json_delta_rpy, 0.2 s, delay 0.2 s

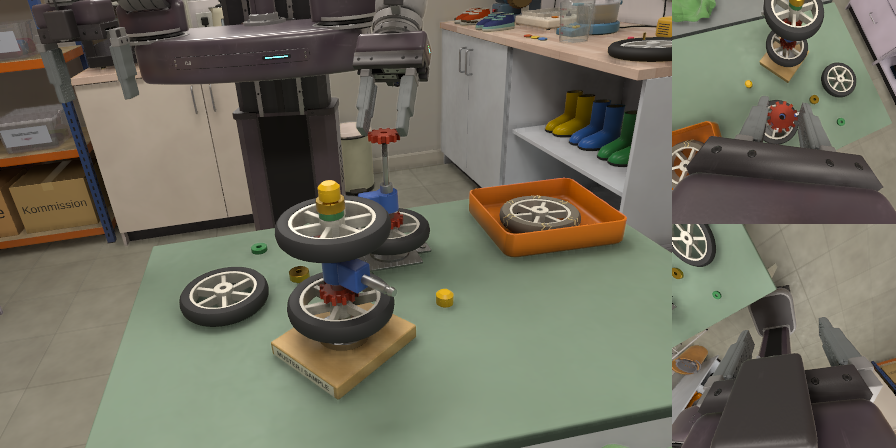R 349 -156 261, 0 0 -100, 0 -100 0, 94. L 393 266 203, 63 -14 -76, -23 -97 -1, 43. Camera 1057 308 394, -88 -16 -45, -13 99 -9

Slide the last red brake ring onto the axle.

{"left": {"position": {"x": 0.1, "y": 0.0, "z": -3.3}, "grip": 0.11}}
